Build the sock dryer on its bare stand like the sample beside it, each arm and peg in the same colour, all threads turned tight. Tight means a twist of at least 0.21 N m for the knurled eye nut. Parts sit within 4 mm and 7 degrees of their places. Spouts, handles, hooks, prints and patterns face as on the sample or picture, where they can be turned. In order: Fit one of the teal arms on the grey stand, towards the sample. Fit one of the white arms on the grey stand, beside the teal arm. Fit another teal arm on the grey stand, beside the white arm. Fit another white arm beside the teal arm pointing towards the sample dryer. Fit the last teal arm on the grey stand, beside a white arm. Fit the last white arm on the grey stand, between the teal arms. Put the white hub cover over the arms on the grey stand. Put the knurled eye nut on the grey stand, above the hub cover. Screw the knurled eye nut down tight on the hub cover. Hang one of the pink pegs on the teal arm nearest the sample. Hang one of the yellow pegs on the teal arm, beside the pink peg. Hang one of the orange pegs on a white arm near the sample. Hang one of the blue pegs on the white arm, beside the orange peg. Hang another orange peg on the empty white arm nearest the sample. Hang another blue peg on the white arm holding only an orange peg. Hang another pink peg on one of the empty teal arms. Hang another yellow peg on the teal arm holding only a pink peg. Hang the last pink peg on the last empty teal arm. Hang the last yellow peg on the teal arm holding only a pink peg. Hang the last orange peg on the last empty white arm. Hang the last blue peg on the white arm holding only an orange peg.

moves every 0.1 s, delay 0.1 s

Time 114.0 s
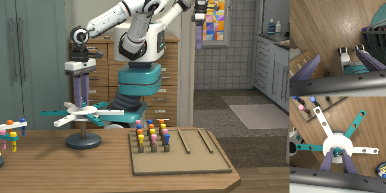C515 R438618659500600500443500418029e501519685 L572586829500600500480500402128e556533901

R500500500500538500500
R500500500500546500500
R500500500500549500500
R500500500500550500500
R500500500500550500500
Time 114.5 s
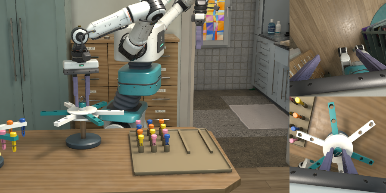C515 R438618659500600500401500483029e506526680 L572586829500600500480500402128e556533901

R500501500500550500500
R500501500500550500500
R500501500500550500500
R500501500500550500500
R500501500500550500500
